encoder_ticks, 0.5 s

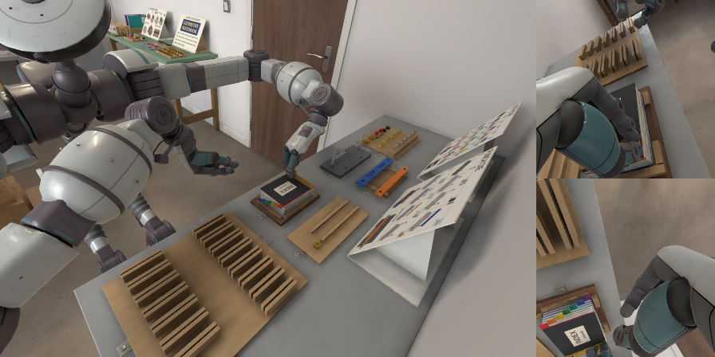R joints 117 20 -74 135 -111 72 81, 495 216 144, 59 74 -33, -55 7 -83, 4, tips 21 41 153, 24 76 154, 9 54 93. L joints 141 85 -103 107 128 -73 -66, 586 419 74, -2 -5 -100, -11 99 -5, 3, tips 30 -44 152, 33 -62 153, 9 -73 153. Torso joints 274. Base. Camera 948 -196 584, -47 63 -62, 77 64 6
3377,2278,1205,3583,785,2871,2966,4,21,41,153,24,76,154,9,54,93,3649,3011,871,3270,3505,1213,1296,3,30,-44,152,33,-62,153,9,-73,153,274,0,0,2048

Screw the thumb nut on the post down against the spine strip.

3377,2279,1205,3582,786,2871,2965,4,21,41,153,24,76,154,9,54,93,3646,3008,870,3267,3507,1216,1290,18,24,-35,152,34,-75,153,9,-80,154,274,0,0,2048
